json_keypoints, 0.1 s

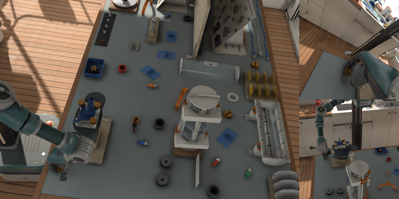R 361 -493 15, 0 -2 -100, -93 37 -1, 27, tips 15 26 125, 24 67 125, 7 68 125, -10 40 66, -22 39 60. Camera 596 -1042 1163, 9 62 -78, 100 -3 9
{"arm": {"points": [361.3, -491.3, 134.8, 383.1, -502.0, 15.0, 339.7, -484.5, 14.7], "thumb": [15.1, 25.9, 124.7], "index": [23.5, 67.2, 125.3], "middle": [6.5, 67.9, 125.1], "ring": [-9.6, 40.3, 65.5], "little": [-21.6, 38.8, 59.8]}}

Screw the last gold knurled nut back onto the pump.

{"arm": {"points": [361.1, -491.4, 134.6, 373.6, -498.4, 14.7, 348.6, -488.3, 14.5], "thumb": [15.1, 30.9, 124.7], "index": [23.6, 62.1, 125.3], "middle": [6.5, 62.9, 125.1], "little": [-21.3, 39.1, 59.1]}}
